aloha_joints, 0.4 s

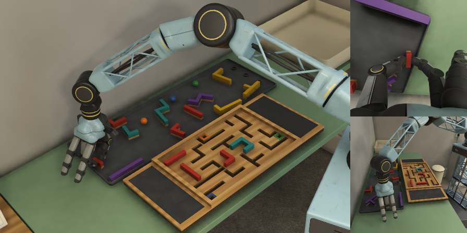R joints 13 69 34 63 -32 55 -61, 920 78 37, 1 9 -100, 16 98 9, 8, tips 0 -17 176, 30 116 165, 0 14 178, -30 116 164. Torso joints 547. Base. Camera -21 1083 1231, 42 -67 -61, -88 -48 -7
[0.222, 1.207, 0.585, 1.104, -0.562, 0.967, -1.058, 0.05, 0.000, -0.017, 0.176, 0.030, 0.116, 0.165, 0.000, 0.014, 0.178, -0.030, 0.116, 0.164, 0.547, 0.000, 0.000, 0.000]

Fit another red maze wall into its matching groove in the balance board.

[0.315, 1.098, 0.606, 1.263, -0.535, 0.926, -1.061, 0.00, 0.000, -0.010, 0.174, 0.030, 0.112, 0.168, 0.000, 0.004, 0.175, -0.030, 0.104, 0.172, 0.547, 0.000, 0.000, 0.000]
